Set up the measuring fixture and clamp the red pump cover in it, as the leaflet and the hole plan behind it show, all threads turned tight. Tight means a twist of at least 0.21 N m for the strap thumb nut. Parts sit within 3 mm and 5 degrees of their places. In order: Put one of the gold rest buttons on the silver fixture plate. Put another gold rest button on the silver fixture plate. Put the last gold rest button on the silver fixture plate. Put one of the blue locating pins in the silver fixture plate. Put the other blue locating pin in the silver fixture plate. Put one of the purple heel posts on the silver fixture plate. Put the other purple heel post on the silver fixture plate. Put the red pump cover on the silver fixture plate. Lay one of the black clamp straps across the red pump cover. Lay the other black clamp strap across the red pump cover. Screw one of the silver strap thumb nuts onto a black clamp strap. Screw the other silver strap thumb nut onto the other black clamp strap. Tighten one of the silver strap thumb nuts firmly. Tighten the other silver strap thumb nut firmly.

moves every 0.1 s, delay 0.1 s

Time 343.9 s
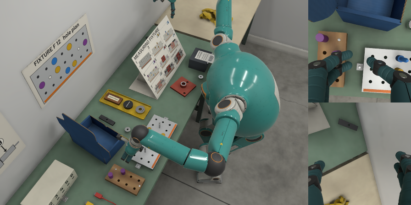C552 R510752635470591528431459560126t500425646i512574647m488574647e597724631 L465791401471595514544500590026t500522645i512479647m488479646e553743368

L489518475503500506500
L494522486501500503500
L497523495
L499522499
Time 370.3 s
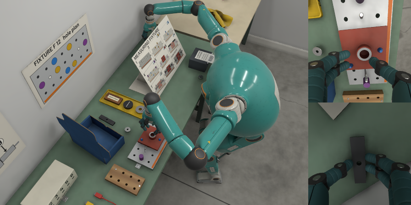C552 R487812631499600500410499456020t500480645i512517646m488517646e562754635 L491790437496600501582504443034t500526646i512475647m488474647e536747375

L483495511504484507500
R499497500t500510497 L484497509505483507500
R499490500 L485497509506483505500
R500477500500500501500 L485498509507483504500e498498503
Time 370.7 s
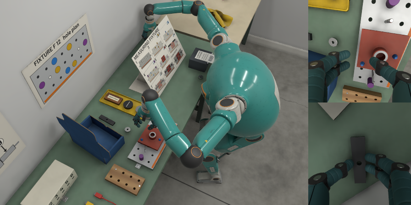C552 R487812631499600499410499456019t500481645i512517646m488517646e562754635 L483788441486599505593515466035t500527646i512475647m488474647e532747378

R501466500501501503500 L485499508507483504500
R501455499502503506500 L485498508508483503500
R501448499502504508500 L485499509508483501500
R502446498503505511500 L485500509508484500500
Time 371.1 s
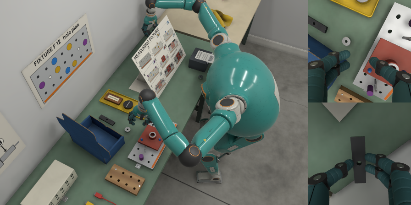C552 R487795631493600501409494459019t500481645i512517646m488517646e564750635 L476787445480597511597521493035t500527646i512475647m488474647e531747379

R502446497503506513500 L485500508508484500500
R503446495502506513500 L485500509508483499500
R505447493500506513500 L484500509508483498500
R505448490498506511500 L484500509508483497500
